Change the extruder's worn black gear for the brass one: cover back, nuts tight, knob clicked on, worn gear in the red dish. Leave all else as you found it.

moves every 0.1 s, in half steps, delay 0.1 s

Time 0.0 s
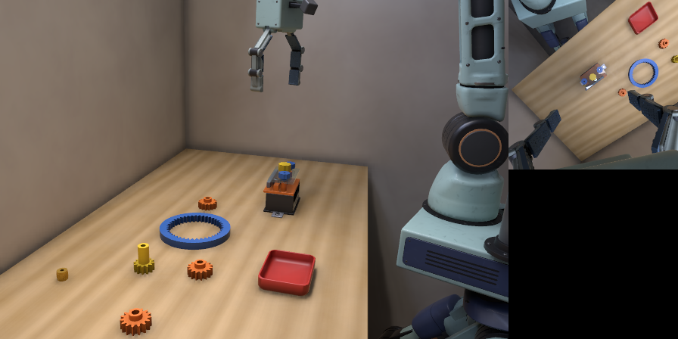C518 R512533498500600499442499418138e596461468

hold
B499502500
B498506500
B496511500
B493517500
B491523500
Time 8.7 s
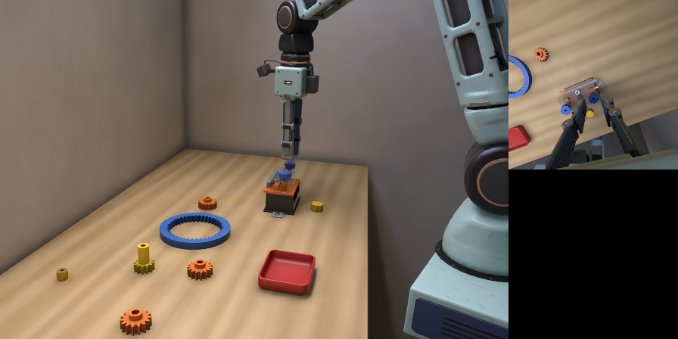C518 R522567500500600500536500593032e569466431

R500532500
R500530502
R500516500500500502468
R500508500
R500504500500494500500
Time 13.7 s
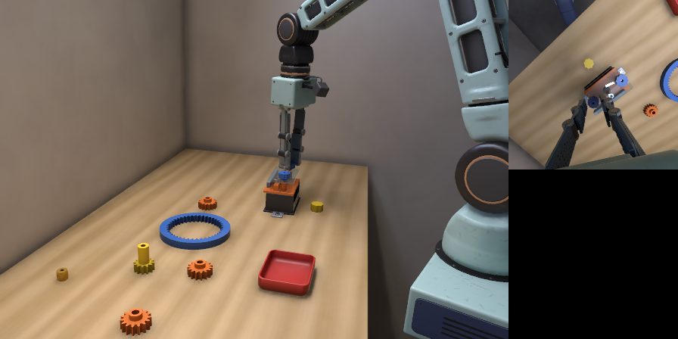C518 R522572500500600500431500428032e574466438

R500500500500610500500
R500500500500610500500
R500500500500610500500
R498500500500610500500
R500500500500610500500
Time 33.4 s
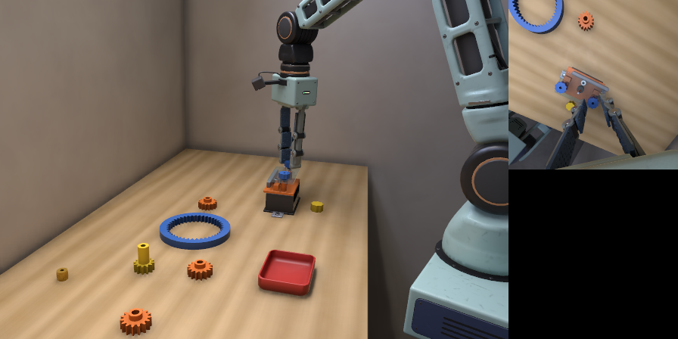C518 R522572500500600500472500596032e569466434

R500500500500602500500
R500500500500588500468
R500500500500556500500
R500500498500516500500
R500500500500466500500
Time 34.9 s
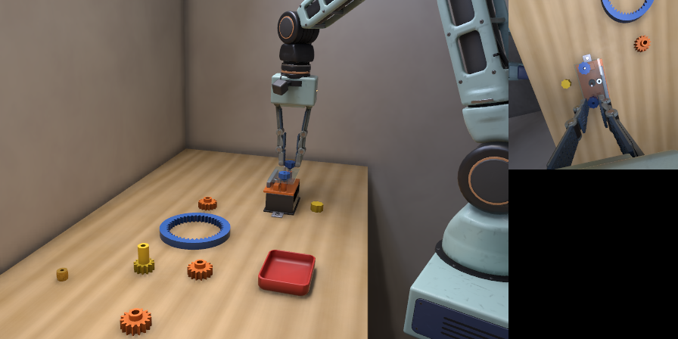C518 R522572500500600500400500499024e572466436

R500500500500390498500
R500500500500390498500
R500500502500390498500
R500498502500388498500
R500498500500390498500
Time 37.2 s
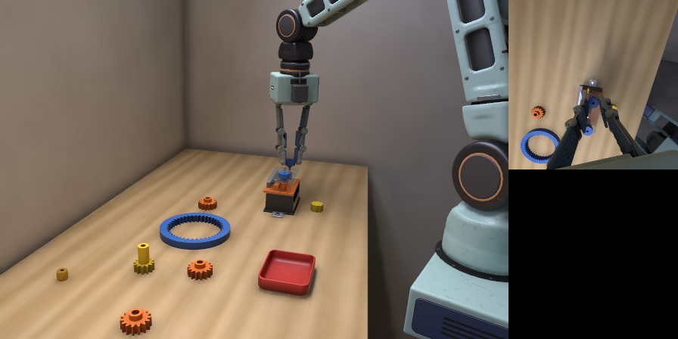C518 R522571500500600500598500521024e579466441

hold
hold
R500486500
R502474502500504500500
R502472516500530502500
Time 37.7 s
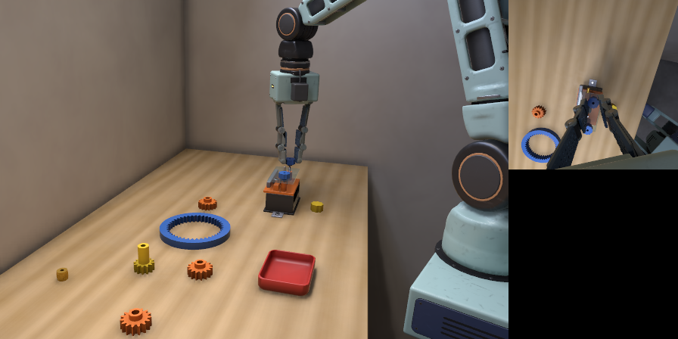C518 R522568500500600501598500520024e579465441

R504480533500562502500
R505492553500588500500
R505506565500604500500
R505524565500608500500
R506542557500612500500
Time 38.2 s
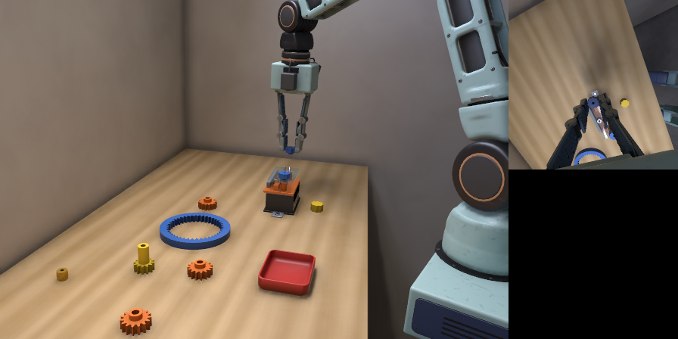C518 R524568514500600499582499442024e575469448

R503558539502612500500
R501568522502612500500
R501568508502612500500
R500564502502612500500
R500550498502612500500
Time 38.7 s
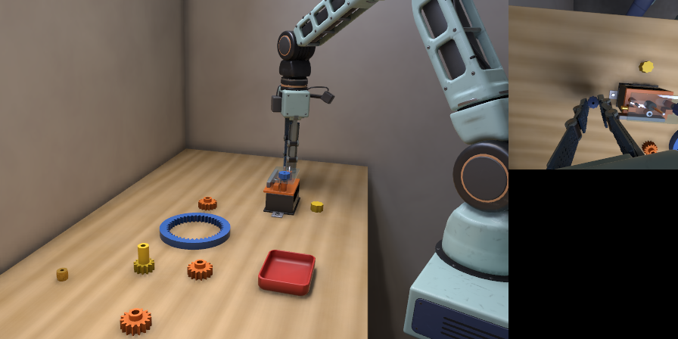C518 R524583520500600500500500400024e568474454

R500534500502608500500
R500520500500588500500
R500514500500564500500
R500510500500534500500
hold
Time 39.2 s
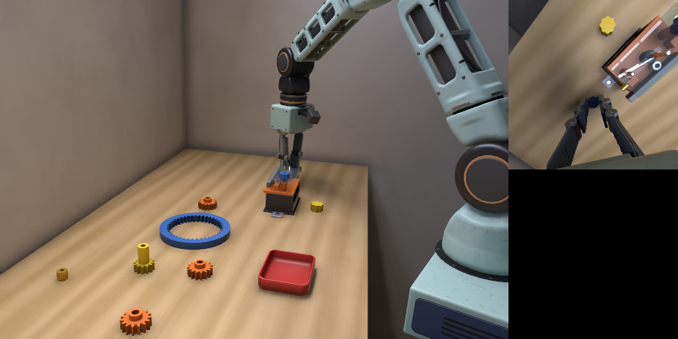C518 R524591520500600500428500431024e562476453

R500504500
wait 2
R500502500500500500513
R500500500
R500496500
R500488500500502500500
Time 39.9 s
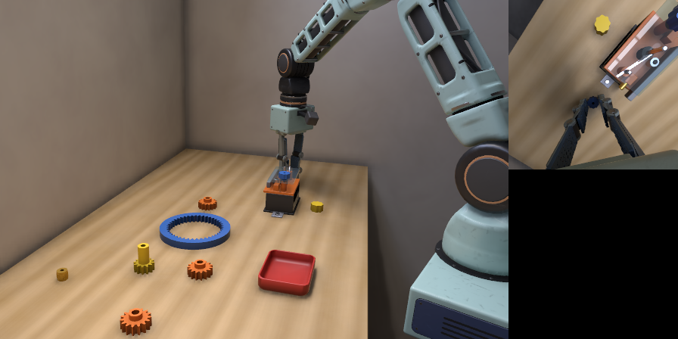C518 R524591520500600500426500433032e561476453

R500468500500528500495
R500446500500558500500
R501426496500584500500
R500420486500602500500
R495426465500608500500e501478448
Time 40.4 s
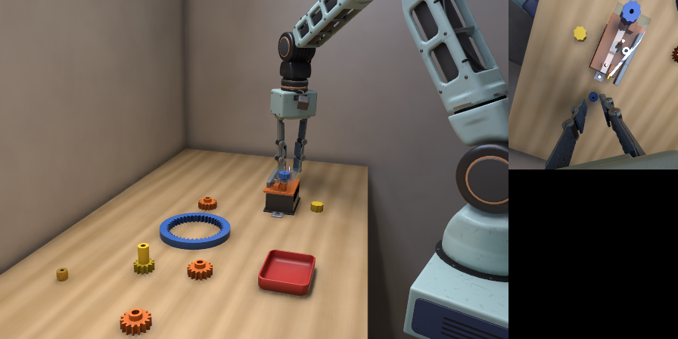C518 R524578519500600500403500476032e563472446

R490440442500608498500e506476440
R486464423500610498500e514476439
R487486417500610500500
R486496411500610500500
R486500411498610500500
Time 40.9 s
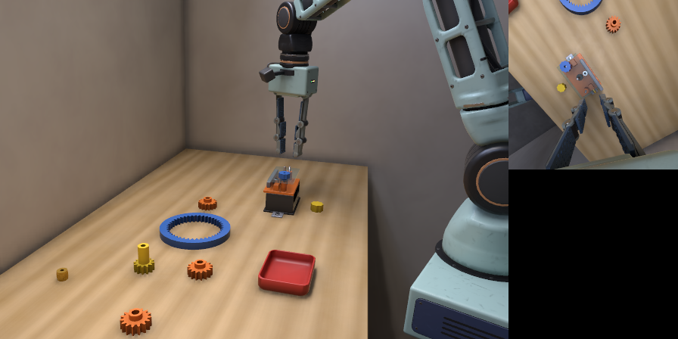C518 R521567503500600501423499563032e566467433

R487500421498608500500
R489500434500606500500
R492500453500586500500
R494500469498564500500
R496500487498534500500
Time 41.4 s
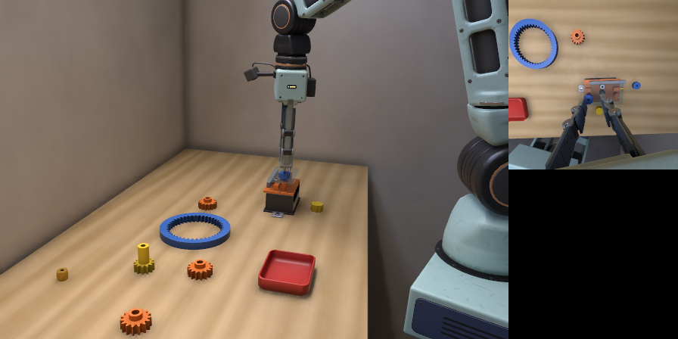C518 R518566484500600501507499600032e573463423

R499502496
R500500500500502500500
R500500500
hold
R500504500
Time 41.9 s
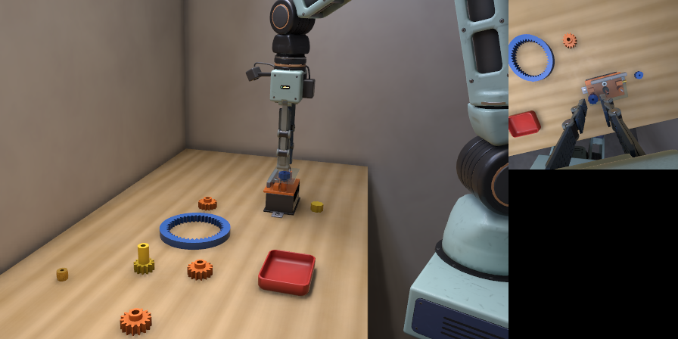C518 R518566482500600500523500597032e574463422

R500518500
R500530498
R500526498
R500516500500500500468
R500508500
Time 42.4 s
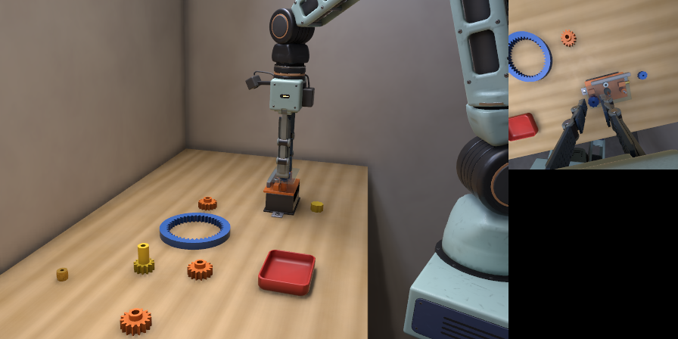C518 R518571482500600500523500597032e572464422

R500504500500492500500
R500502500500460500500
R500502500500426500500
R500502500500402500500
R500502500498392500500
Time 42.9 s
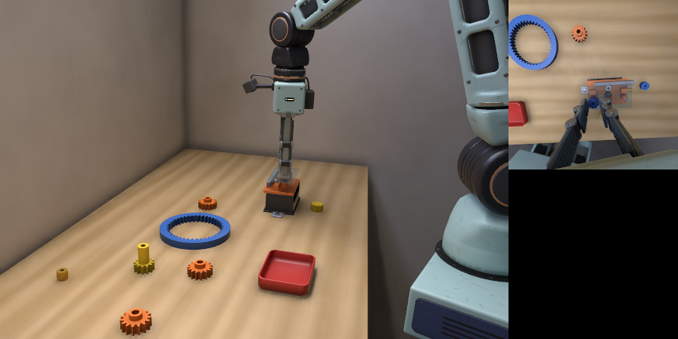C518 R518572482500600500485500599024e572464424

R500502500498390500500
R500502500500388500500
R500502500498388500500
R500502500498390500500
R500502500500388500500
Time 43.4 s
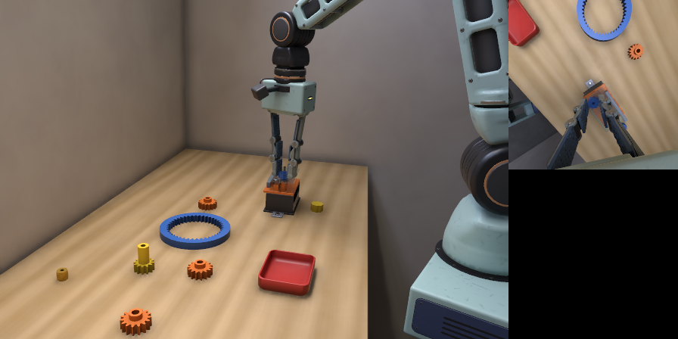C518 R518572482500600500407500537024e574463425

R498502500500388498500
R498502500500390498500
R498502500500388500500
R498502500500388500500
R498502500500388498500
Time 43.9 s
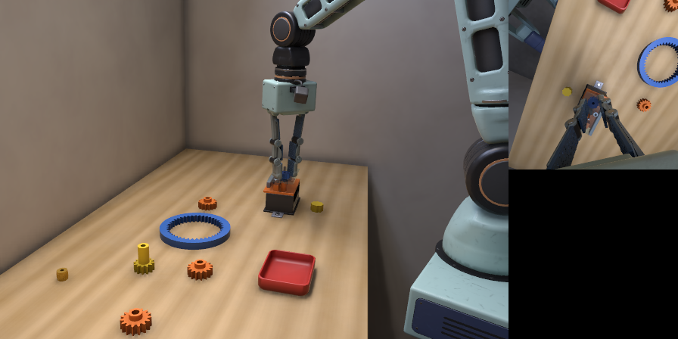C518 R518572481500600500415500447024e575463426

R498502500500388498500
R498502500500388498500
R498502500500390500500
R498502500500390500500
R498500500500388500500
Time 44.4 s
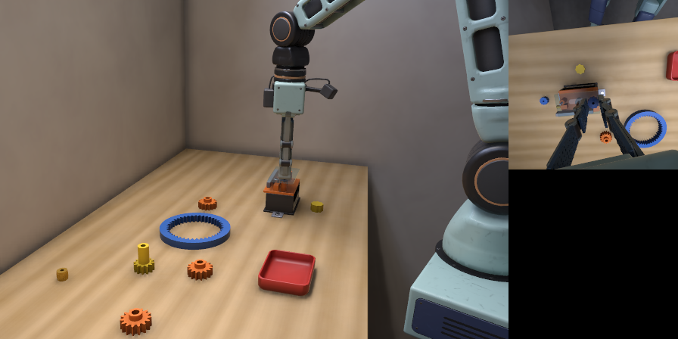C518 R518572482500600500514500401024e576463428

R498500500500388500500
R498500500500388500500
R498500500500390498500
R498500498500390498500
R498500498498390500500
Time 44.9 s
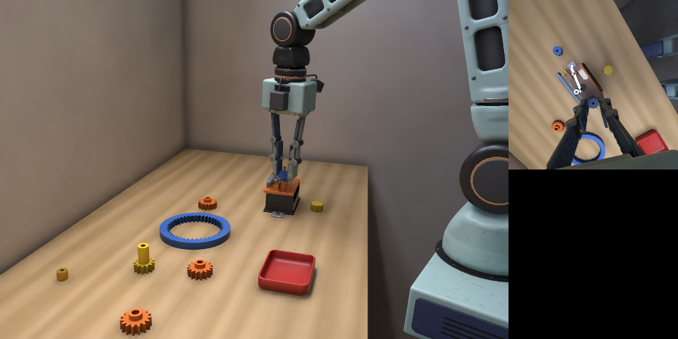C518 R518572482500600500588500453024e577463429

R498500498498398500500
R498500498498410498500
R498500498500444498500
hold
hold
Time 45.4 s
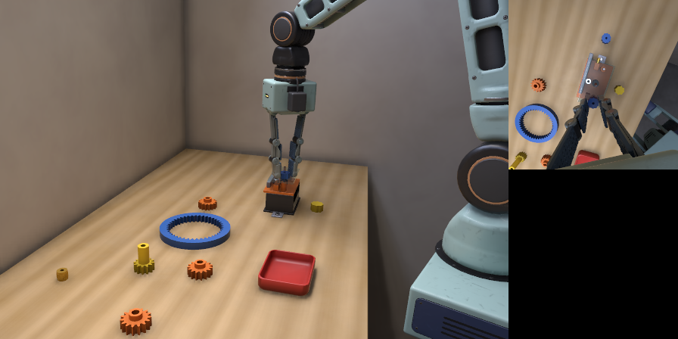C518 R518572482500600500594500534024e578463430

R498500498500500500500
hold
hold
R498500498500538500510
R498500498500578500508
R498500498500602500500
